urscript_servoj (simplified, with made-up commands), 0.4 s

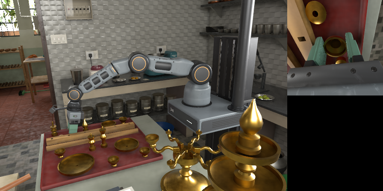R joints 13 71 49 4 49 -18, 700 -143 34, 21 1 -98, 4 -100 0, 41. Torso joints 569. Base. Camera 727 946 528, -34 -89 -31, -93 37 -3
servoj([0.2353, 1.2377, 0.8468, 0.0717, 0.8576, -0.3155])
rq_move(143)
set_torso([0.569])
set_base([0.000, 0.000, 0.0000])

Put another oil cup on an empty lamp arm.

servoj([0.2173, 1.1017, 0.9072, 0.0634, 0.9318, -0.2886])
rq_move(170)
